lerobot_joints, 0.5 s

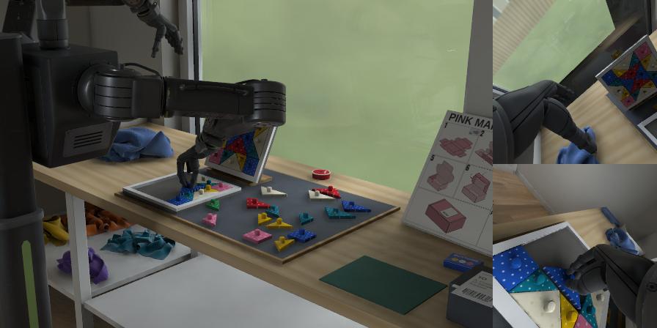R joints 84 33 -109 103 106 -39 -44, 417 -6 44, 0 1 -100, -20 98 1, 6, tips 13 30 105, 20 48 106, 6 49 106, -9 35 48, -18 35 44. L joints 140 50 -120 108 92 -68 55, 529 209 364, 0 0 -100, -100 0 0, 81, tips 13 10 103, 18 -89 104, 3 -90 105, -11 -90 102, -24 -88 86. Torso joints 665. Base. Camera -681 -1322 624, 68 68 -29, 71 -71 0
{"right_j1.pos": 83.7, "right_j2.pos": 32.6, "right_j3.pos": -108.6, "right_j4.pos": 103.2, "right_j5.pos": 106.1, "right_j6.pos": -39.0, "right_j7.pos": -44.3, "right_grip.pos": 7, "right_thumb_x.pos": 12.7, "right_thumb_y.pos": 30.1, "right_thumb_z.pos": 104.8, "right_index_x.pos": 20.1, "right_index_y.pos": 48.0, "right_index_z.pos": 105.7, "right_middle_x.pos": 5.5, "right_middle_y.pos": 49.2, "right_middle_z.pos": 105.6, "right_ring_x.pos": -8.7, "right_ring_y.pos": 35.2, "right_ring_z.pos": 48.1, "right_little_x.pos": -18.1, "right_little_y.pos": 34.8, "right_little_z.pos": 43.8, "left_j1.pos": 139.6, "left_j2.pos": 49.7, "left_j3.pos": -120.1, "left_j4.pos": 107.6, "left_j5.pos": 91.8, "left_j6.pos": -68.1, "left_j7.pos": 55.5, "left_grip.pos": 100, "left_thumb_x.pos": 12.6, "left_thumb_y.pos": 10.3, "left_thumb_z.pos": 103.3, "left_index_x.pos": 17.7, "left_index_y.pos": -89.0, "left_index_z.pos": 104.3, "left_middle_x.pos": 3.3, "left_middle_y.pos": -89.5, "left_middle_z.pos": 105.2, "left_ring_x.pos": -10.5, "left_ring_y.pos": -90.1, "left_ring_z.pos": 102.1, "left_little_x.pos": -23.7, "left_little_y.pos": -87.9, "left_little_z.pos": 85.7, "t1.pos": 664.8, "forward.pos": 0.0, "left.pos": 0.0, "turn_left.pos": 0.0}

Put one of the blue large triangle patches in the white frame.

{"right_j1.pos": 83.1, "right_j2.pos": 33.0, "right_j3.pos": -108.7, "right_j4.pos": 103.1, "right_j5.pos": 105.9, "right_j6.pos": -38.9, "right_j7.pos": -45.0, "right_grip.pos": 0, "right_thumb_x.pos": 12.7, "right_thumb_y.pos": 34.1, "right_thumb_z.pos": 103.8, "right_index_x.pos": 19.6, "right_index_y.pos": 46.0, "right_index_z.pos": 105.2, "right_middle_x.pos": 5.5, "right_middle_y.pos": 47.2, "right_middle_z.pos": 105.1, "right_ring_x.pos": -8.9, "right_ring_y.pos": 35.4, "right_ring_z.pos": 48.0, "right_little_x.pos": -17.6, "right_little_y.pos": 34.3, "right_little_z.pos": 44.0, "left_j1.pos": 139.6, "left_j2.pos": 49.7, "left_j3.pos": -120.1, "left_j4.pos": 107.6, "left_j5.pos": 91.8, "left_j6.pos": -68.1, "left_j7.pos": 55.5, "left_grip.pos": 100, "left_thumb_x.pos": 12.6, "left_thumb_y.pos": 10.3, "left_thumb_z.pos": 103.3, "left_index_x.pos": 17.7, "left_index_y.pos": -89.0, "left_index_z.pos": 104.3, "left_middle_x.pos": 3.3, "left_middle_y.pos": -89.5, "left_middle_z.pos": 105.2, "left_ring_x.pos": -10.5, "left_ring_y.pos": -90.1, "left_ring_z.pos": 102.1, "left_little_x.pos": -23.7, "left_little_y.pos": -87.9, "left_little_z.pos": 85.7, "t1.pos": 664.8, "forward.pos": -0.2, "left.pos": 0.1, "turn_left.pos": 0.0}
